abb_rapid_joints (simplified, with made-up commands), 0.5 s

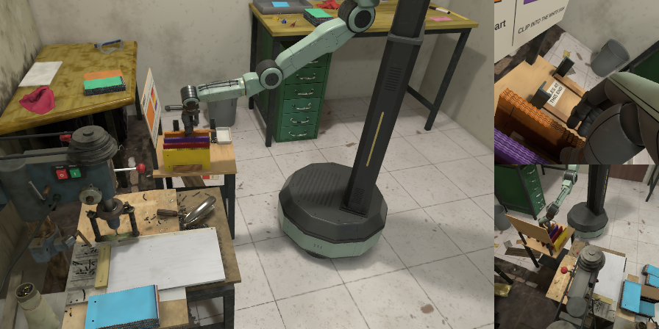R joints -34 50 33 -31 -86 97, 701 300 607, -5 9 -99, 50 -86 -10, 27, tips 20 33 149, 31 79 150, 8 79 150, -13 48 80. Torso joints 442. Base. Camera -102 1542 1561, 29 -73 -62, -92 -39 3
MoveAbsJ [-34.1,50.0,33.4,-31.0,-86.4,96.9], v10, fine, tool0;
g_MoveTo 26.9;
Set_thumb [19.9,33.0,148.7];
Set_index [30.5,79.0,149.7];
Set_middle [7.9,79.0,150.0];
Set_ring [-13.2,48.4,80.1];
Set_torso [441.5];
Set_base [0.0,0.0,0.0];

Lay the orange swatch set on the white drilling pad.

MoveAbsJ [-34.4,50.2,32.8,-31.0,-86.2,97.3], v10, fine, tool0;
g_MoveTo 16.1;
Set_thumb [19.9,38.9,148.7];
Set_index [30.5,75.0,149.7];
Set_middle [7.9,72.5,150.0];
Set_ring [-13.2,48.4,80.2];
